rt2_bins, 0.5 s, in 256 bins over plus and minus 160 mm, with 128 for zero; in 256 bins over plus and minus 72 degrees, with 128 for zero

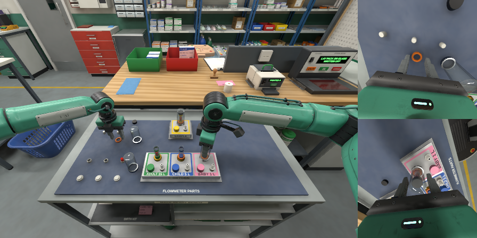R 487 -108 109, -1 0 -100, -93 36 1, 50. L 613 310 38, 1 0 -100, 0 -100 0, 42. Base. Head 0 41. Camera 140 1 572, 75 0 -66, 0 -100 0

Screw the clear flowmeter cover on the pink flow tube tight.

0 128 128 128 127 128 70 178 128 128 128 128 128 128 158 128 128 128 128 128
